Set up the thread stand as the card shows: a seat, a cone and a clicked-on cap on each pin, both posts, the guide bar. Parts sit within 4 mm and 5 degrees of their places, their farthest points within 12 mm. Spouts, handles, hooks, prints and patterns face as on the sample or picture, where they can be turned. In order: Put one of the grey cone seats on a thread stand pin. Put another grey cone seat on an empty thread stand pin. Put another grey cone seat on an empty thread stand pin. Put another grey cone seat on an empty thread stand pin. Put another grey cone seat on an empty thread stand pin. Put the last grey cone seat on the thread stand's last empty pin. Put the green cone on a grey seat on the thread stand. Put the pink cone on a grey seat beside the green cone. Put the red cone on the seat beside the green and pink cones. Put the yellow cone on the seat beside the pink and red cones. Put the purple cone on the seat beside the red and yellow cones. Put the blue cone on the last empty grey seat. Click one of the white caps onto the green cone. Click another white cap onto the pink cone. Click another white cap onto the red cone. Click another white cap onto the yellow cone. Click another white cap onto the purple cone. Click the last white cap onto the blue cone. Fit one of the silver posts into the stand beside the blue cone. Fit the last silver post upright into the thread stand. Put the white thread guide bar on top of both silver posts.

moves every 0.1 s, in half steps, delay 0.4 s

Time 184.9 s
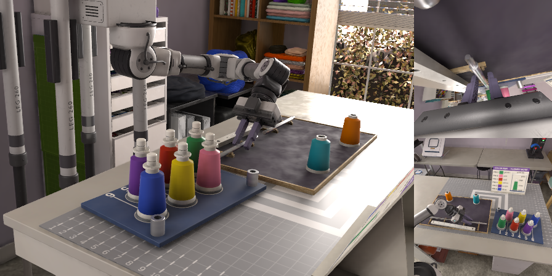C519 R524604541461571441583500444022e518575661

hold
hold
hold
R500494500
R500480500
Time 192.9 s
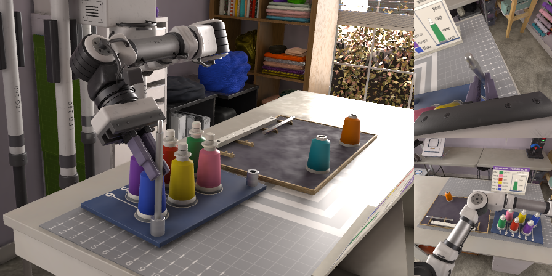C519 R484578432554571454435500424011e502536535

R487498511
R476488521
R469480530
R476468534501498503500
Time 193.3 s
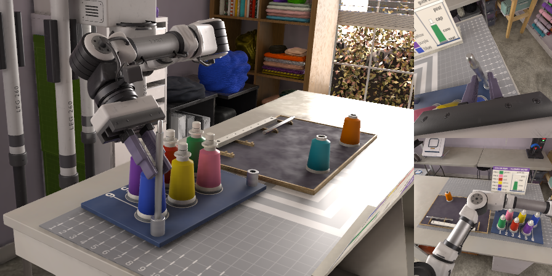C519 R484577432554571454435500424022e502536535

R493452535499494506500
R518448549498488515500
R537458572497482521500
R548478590496480528500e570500570
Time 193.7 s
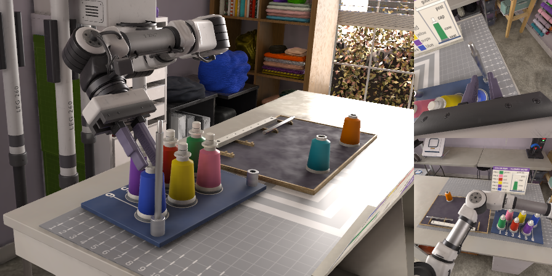C519 R479575437554571454435500424022e502534536

R550494598496478530500e576512580
R551510601495476532500e576524585
R552520602495476532500
R552524602495476532500
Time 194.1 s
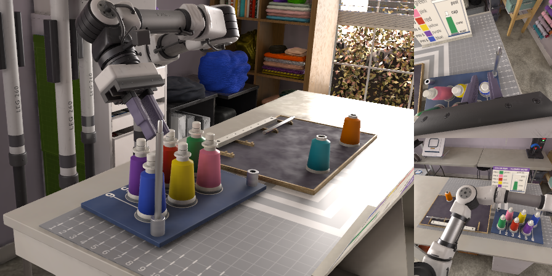C519 R483565449549576457443491418022e508529543

R551524601497476533500
R551526601497476533500
R551526601497476533500e546556605
R551526601495476532500e539562610
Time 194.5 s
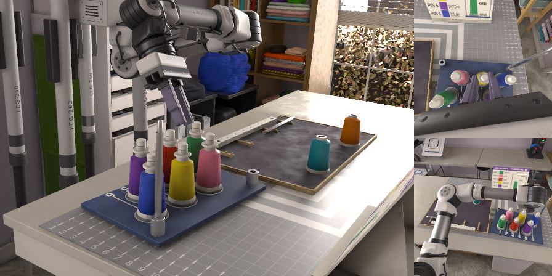C519 R493567469538584461460477411022e523533561

R551524601496476530500e529560611
R551524601498476531500e519560615
R549524600497476533500e510562616
R550522598495476532500e501570616
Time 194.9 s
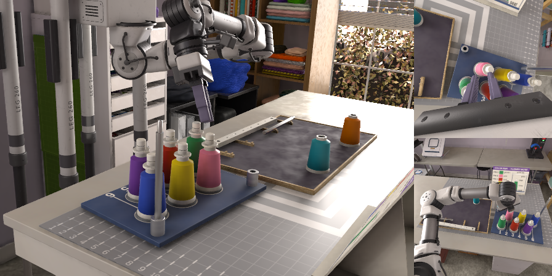C519 R504572489524590464482468407022e534542582

R550522598495476532500
R549522600495476532500
R550520598496476530500
R550520598496476530500
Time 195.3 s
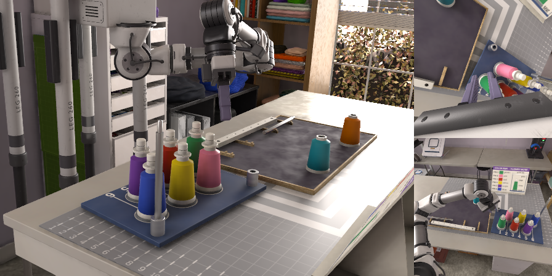C519 R514577510510593464506464407022e539555606

R550522598497476533500
R550520598495476532500
R550520598496478530500
R550520598496478530500e447522580
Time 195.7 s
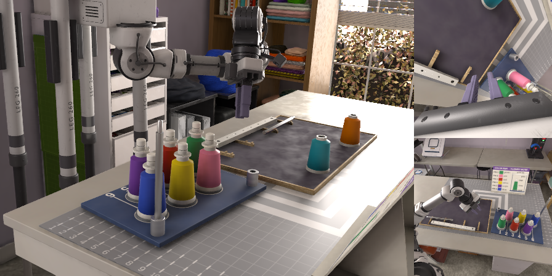C519 R524581530495592462529464411022e535569629

R551518596495476532500e446510578
R551518596495476532500e449512565
R551520596496476530500e453500558
R551520596496476530500e453498554
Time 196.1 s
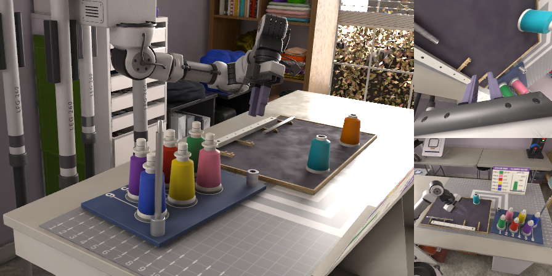C519 R535585550482588457551471419022e526581647

R550518598496476530500e460500542
R548520592496478530500e464488539
R546520584496480528500e473484531
R536518567497484521500
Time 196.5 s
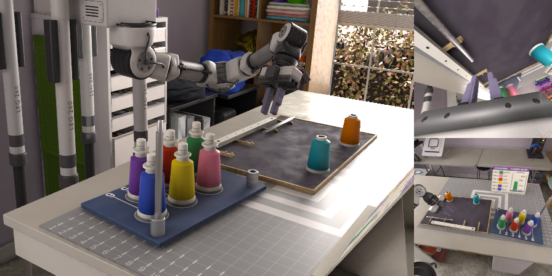C519 R545589570470581450569482430022e515583661

R524516543499490513500
R513512521500494507500
R505506507
hold
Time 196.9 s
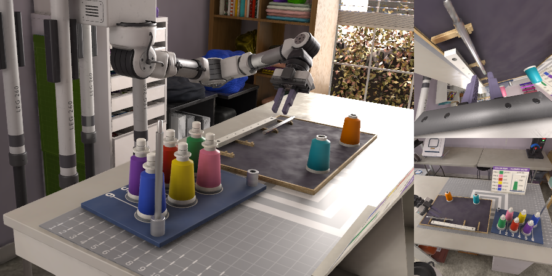C519 R555593588463573442581496442022e508581670

R500500500
hold
R500504500
R501512498
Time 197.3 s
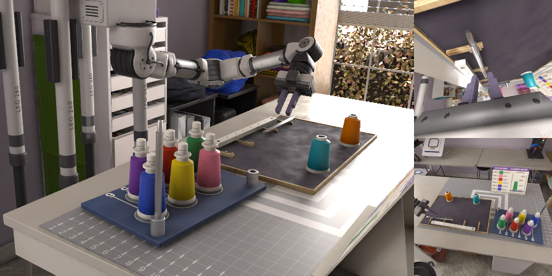C519 R558595592461571441584500445022e506582671

R501524498500502500500
R502538497
R501540498
R501532498
R500518500
hold
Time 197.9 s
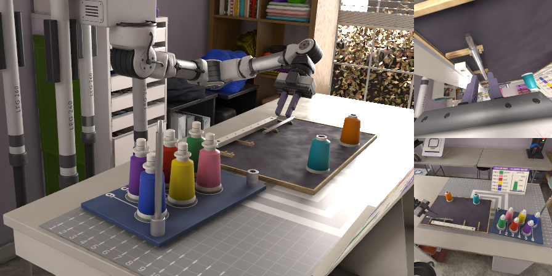C519 R558597592461571441583500445022e506583670

hold
R500500500500500500478
hold
hold
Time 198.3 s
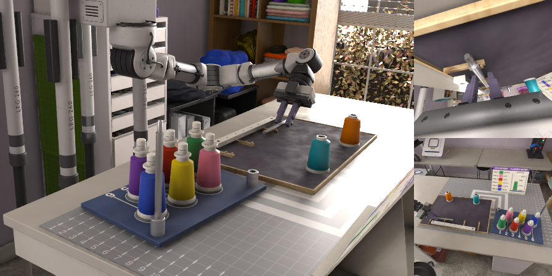C519 R558603592461571441583500444022e505587670

hold
hold
hold
R500498500
R501486498
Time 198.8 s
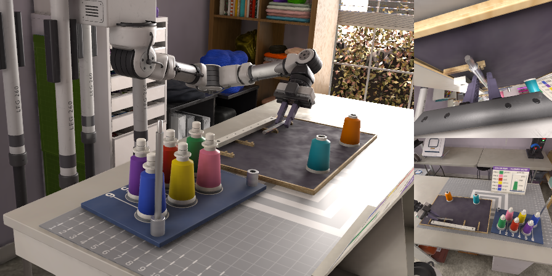C519 R558604592461571441583500444011e505587670

R499472495501502498500
R493452480503506490500
R487436463504510484500
R482436446508516477500
R479450432510518471500
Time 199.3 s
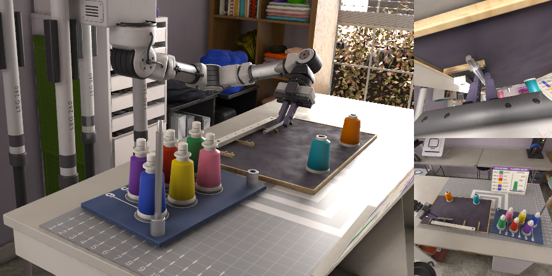C519 R558603591461571441583500444011e506586670

R477464427512520468500
R478474425512520468500
R480480426511520469500
R480482426509520468500
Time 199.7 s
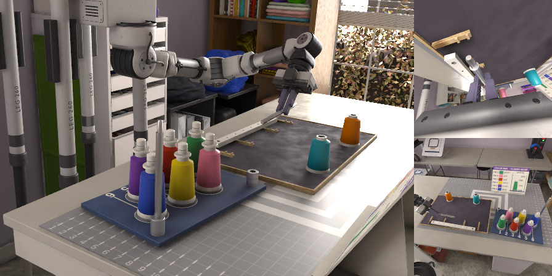C519 R556592585465577447579494439011e510579668

R479482428511522469500
R478482425512520468500
R478482425512520468500
R480482426511520469500
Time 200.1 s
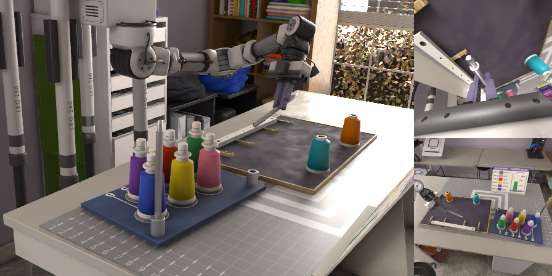C519 R551586570477588458566482427011e517570663

R480482426511520469500
R481482425509520468500
R481480425510522467500
R481480425512520468500
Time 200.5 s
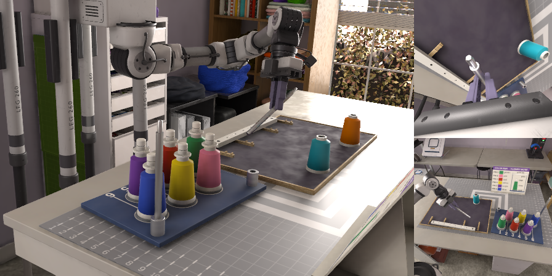C519 R547582555492594467550475417011e525561653

R479478424512520468500
R479478424511520469500
R481478425511522469500
R481478425510520467500
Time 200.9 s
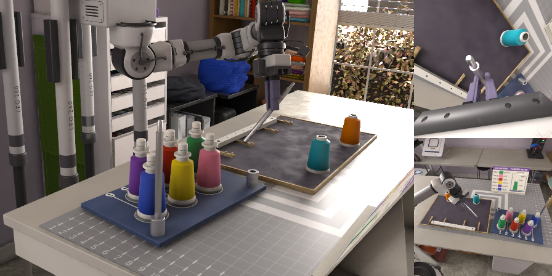C519 R543578539510596474531473409011e531550640

R481478425510520467500
R479478424512520468500
R479478424511520469500
R479478424511522469500
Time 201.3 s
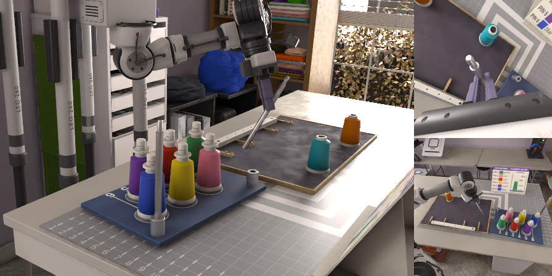C519 R539574524528594480511476404011e534539624

R479478424510522467500e485474413
R479480424510520467500e489496411
R482486427510518471500e488502417
R484494435509516475500
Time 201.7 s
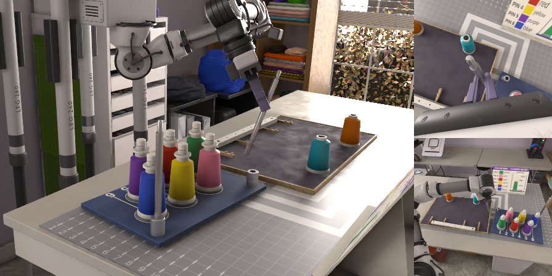C519 R534570508546587482492483402011e533528606

R488502456506512481500
R492508474502508488500
R497508489
hold
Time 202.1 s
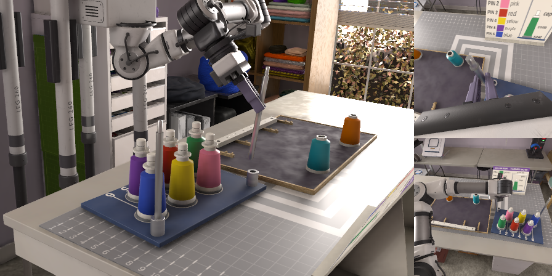C519 R530566493561576480475494403011e530525588

hold
hold
R500508500
R501514503
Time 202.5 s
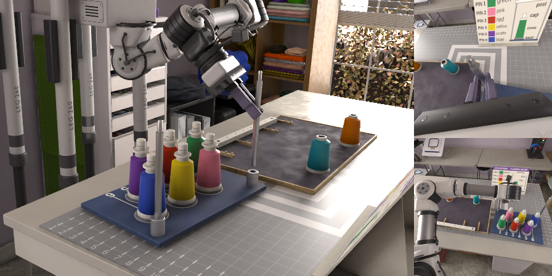C519 R528567486567570478469500405011e528524581

R501518503
R502518501
R500520500
R498522499
R500528500
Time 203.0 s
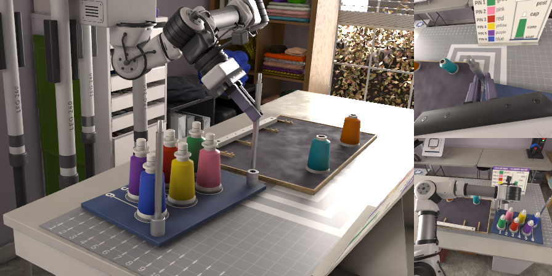C519 R528568486567571478469500405011e528525581

R501534498502500501500
R503540499
R503542499
R502538501
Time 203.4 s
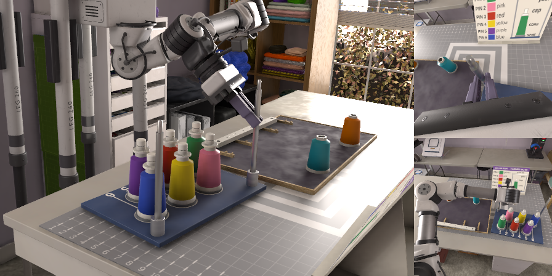C519 R528572486568570478469499405011e529526581

R502534501
hold
R503526499
hold
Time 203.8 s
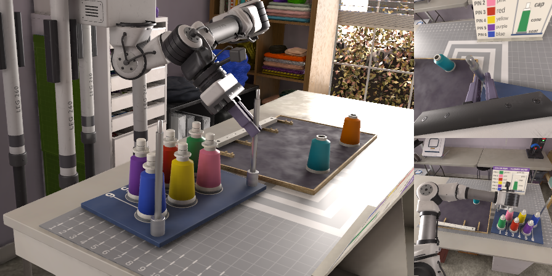C519 R528577486568570478469500405011e529528580

hold
R503514499
R503508499
R503504499
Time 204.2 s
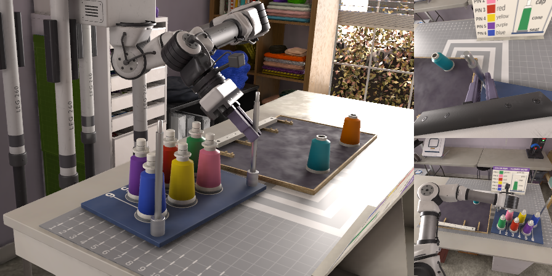C519 R528579486569569477469499405011e529529579

R503500499
R502498501
hold
hold
hold
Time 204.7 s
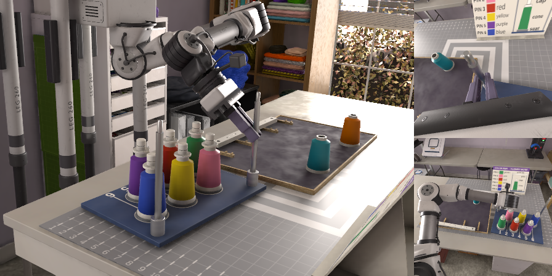C519 R528579486568570478469500405011e529529579

hold
R500498500500500500511
hold
hold
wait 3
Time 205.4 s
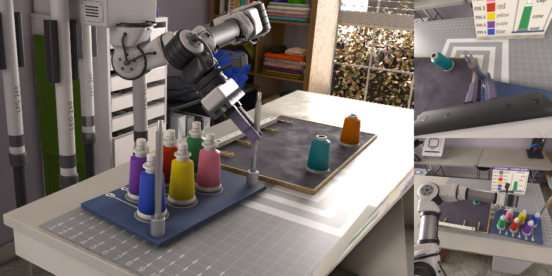C519 R529579486567571478469500405011e530529580

R492500502
R480496507e500502496
R469490514500498500500
R463486525501496503500
R467484537499490506500
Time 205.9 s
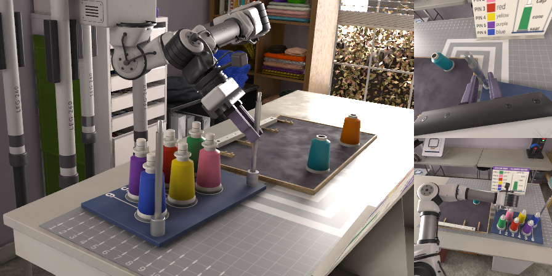C519 R529579486567571478469500405022e529528580

R485488547496484511500
R503498559496478516500
R512508571494472519500
R513514579493468521515
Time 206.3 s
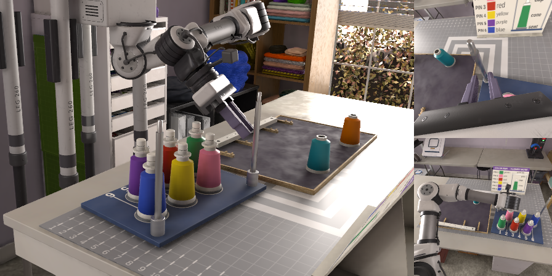C519 R523577489567571479470500405022e529528580

R511518582494466522500e520528565
R511522582493466524500e517530567
R511524582493466524500e507508576
R511522582493466521500e499492582
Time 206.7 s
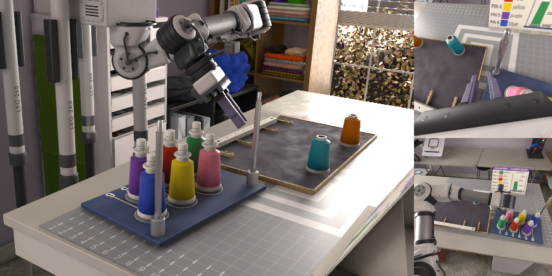C519 R522576501562577486485494401022e531528587

R510522584494466522500e498502584
R509524581493466524500e501524583
R512524580493466524500e496526588
R511522582493468521500e481502593
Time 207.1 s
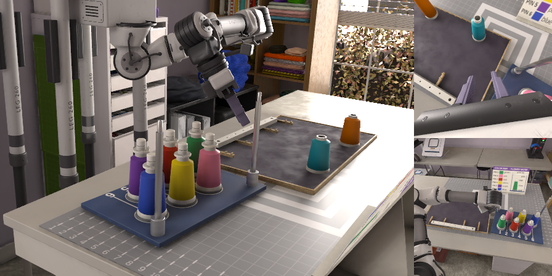C519 R524580517551586495510488401037e534532602

R509520581493468521500e475498596
R509520581494466522500
R510522579493466524500
R510522579493466524500
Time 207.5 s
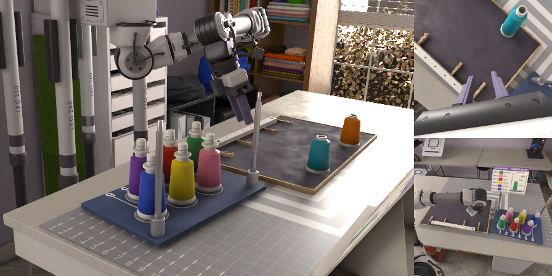C519 R527585534537593501535487407037e534535619

R508522578492468523500
R507522576493468521500
R508524571495470520500
R508522558497476517500
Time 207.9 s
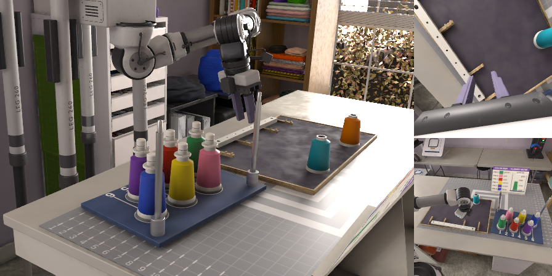C519 R529589551522598503558490419037e529537639

R506520538497484510500
R502514520497490505500
hold
R501502503
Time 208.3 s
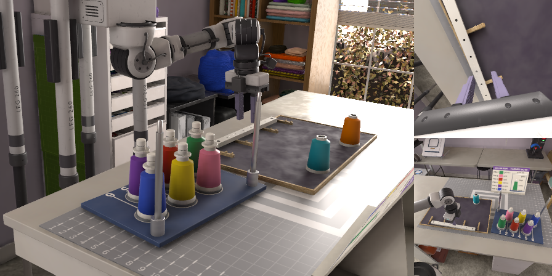C519 R530594567506600501576496435037e521545656

hold
hold
R500506500
R502514501502502501500
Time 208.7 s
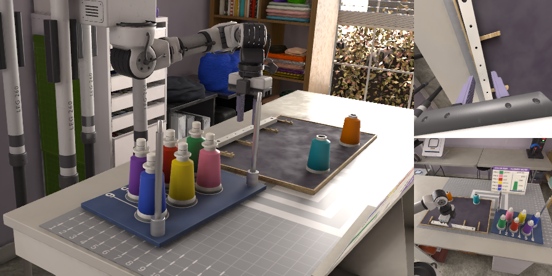C519 R531597572500600499581499442037e518549661

R502528501
R503536499500502500500
R500534500
R500522500
R500510500
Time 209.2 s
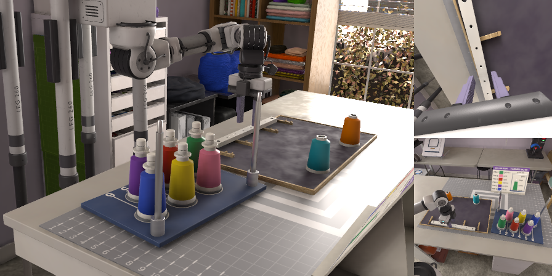C519 R531598572500600500581500441037e518549661

R500504500
hold
R500500500500500500463
hold
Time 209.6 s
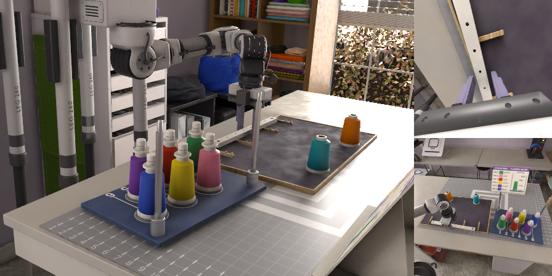C519 R531604572500600500580500440037e518553662

hold
hold
hold
hold
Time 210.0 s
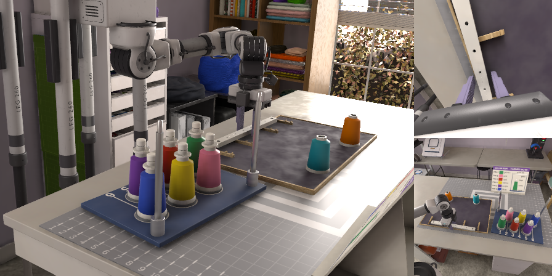C519 R531605572500600500580500440037e518553662

R500492500
R498480499
R497458489
R495434476
R491418456
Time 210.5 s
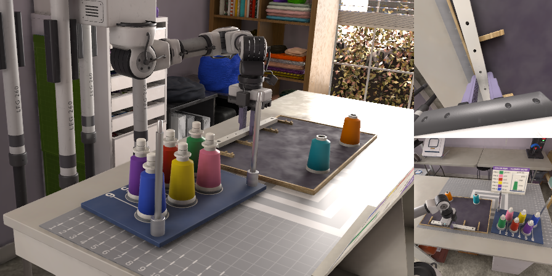C519 R531605572500600500580500440021e518553662

R485416434
R480424415500502500500
R477436404
R476446397
